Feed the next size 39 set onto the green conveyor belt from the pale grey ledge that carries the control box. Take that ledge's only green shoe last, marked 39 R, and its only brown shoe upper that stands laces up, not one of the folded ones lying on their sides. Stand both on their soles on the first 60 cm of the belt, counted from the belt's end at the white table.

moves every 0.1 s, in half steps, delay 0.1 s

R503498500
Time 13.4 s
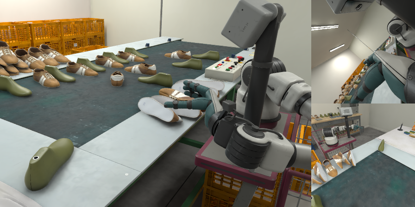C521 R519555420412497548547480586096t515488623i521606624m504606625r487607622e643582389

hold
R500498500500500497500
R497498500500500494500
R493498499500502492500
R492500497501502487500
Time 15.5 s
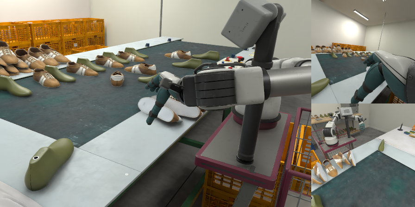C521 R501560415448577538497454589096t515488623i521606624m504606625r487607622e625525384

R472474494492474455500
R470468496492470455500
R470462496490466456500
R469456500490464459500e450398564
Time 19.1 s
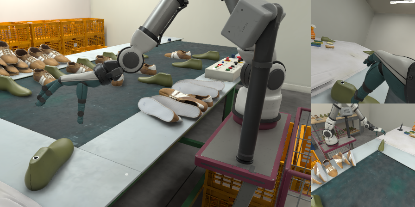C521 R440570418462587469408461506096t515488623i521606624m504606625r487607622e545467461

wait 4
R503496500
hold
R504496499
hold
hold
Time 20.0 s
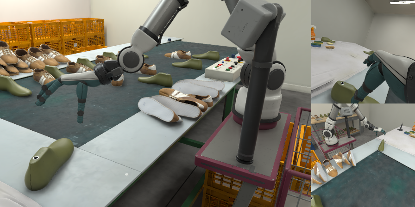C521 R440569418461587469408461506096t515488623i521606624m504606625r487607622e545467461

R487518501t500502501i500498501m500498500r500498500
R473540501t500506501i500493501m500499500r500494500
R465554501t500511503i500494502m500497501
R466554500t500506501i500496500m500495500
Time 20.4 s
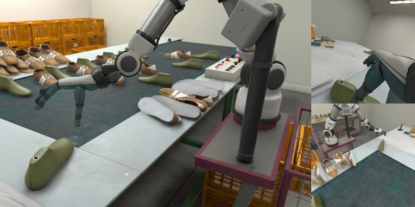C521 R437573418462587469408461506096t515491624i521602625m504605625r488604622e541470461

R469550500t500504500i500496500r500495500
R475540500t500501499m500496499
R484522501m500495500
Rt500511501i500494501
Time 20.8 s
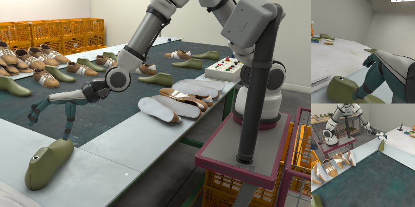C521 R430584418462587469408461506085t515498625i521596626m504600625r488597622e531478459

Rt501526501i500486501m500492501
Rt500498499i500501499m500499500
R501502499
R501530499
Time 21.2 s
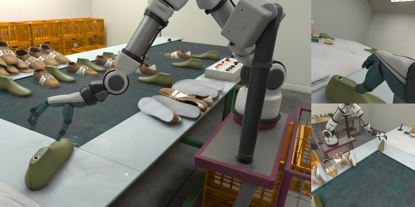C521 R429585418461587469408461506062t516513626i521587626m504593626r488597622e530479459

R501560499i500503500
R500574500t500498500
R501574501501498501500
R503564500
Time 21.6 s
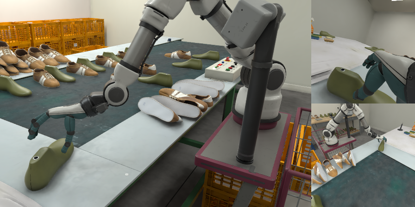C521 R429596418462587469408461506082t515498624i521596625m504596625r488597622e524485458

R503546500500500500500
R503524500
hold
hold
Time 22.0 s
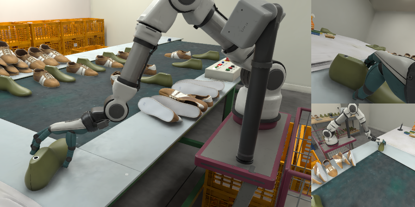C521 R429607418461587469408461505083t515498624i521596626m504596625r488597622e519492457

hold
Rt500506500i500496500m500495500r500495500
hold
Rt500506500i500496500m500495500r500495500
Rt500506500i500496500m500495500r500495500
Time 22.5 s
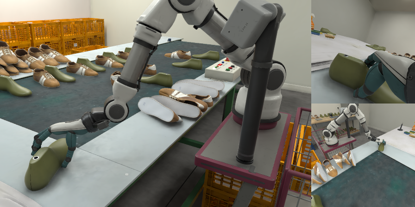C521 R429607418461587469408461505074t515503624i521592626m504591625r488592622e519492457

Rt500506500i500496500m500495500r500495500
Rt500501500i500496500m500495500r500495500
Ri500496500m500495500r500495500
Rt500499500i500496500m500495500r500495500
Ri500495500m499500500r500501500
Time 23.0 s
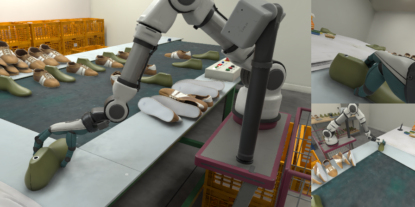C521 R429607418462587469408461505066t515506624i521587626m504586625r488586622e519492457

Ri500495500m500501500r500501500
Ri500495500
Rt500508501i500497500m500497500r500499500
Rt501521499i500491499m500494499r500498500
Rt501532496i500484498m500491498r500496500
R501486501t501534494i500482497m500490498r500495500
R501464507500502500500i500481497m500489498
